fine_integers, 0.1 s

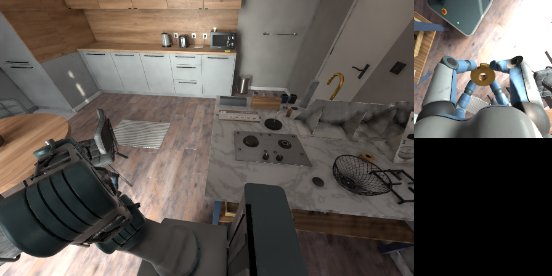R 381 -140 990, 0 0 -100, 99 -14 0, 48, tips 0 -32 157, 32 0 157, 0 34 157, -34 0 157. Base. Head -83 43. Camera -49 81 1565, 9 -73 -68, -99 -12 0
38104,-14013,99037,-23732,-20571,38,4766,0,-3229,15742,3238,0,15728,0,3437,15719,-3433,0,15698,0,0,0,-14477,7516

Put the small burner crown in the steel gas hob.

38065,-14006,99074,-23734,-20573,34,3274,-100,-1025,14832,133,0,14130,-600,-63,13919,96,100,13812,-806,-3,88,-14460,7518
